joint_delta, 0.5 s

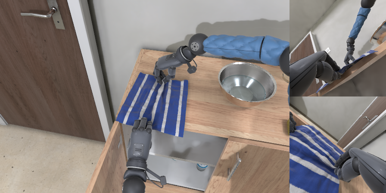R joints -30 116 26 77 130 -37 -27, 645 -526 815, 3 1 -100, 96 26 3, 0, tips 17 45 120, 24 57 124, 6 57 123, -13 54 121. L joints 67 -14 -72 54 35 20 9, 597 -317 805, 38 -86 -34, -14 31 -94, 0, tips 12 -43 123, 24 -49 124, 6 -54 128, -13 -47 121. Torso joints 156. Camera 339 95 1513, 36 -55 -75, -85 -52 -2

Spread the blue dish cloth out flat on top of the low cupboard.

R515509508487503464501500t504523488i499483493m500493497r500500500 L502509549574504406471500t510466482i498520490m500517491r500500500
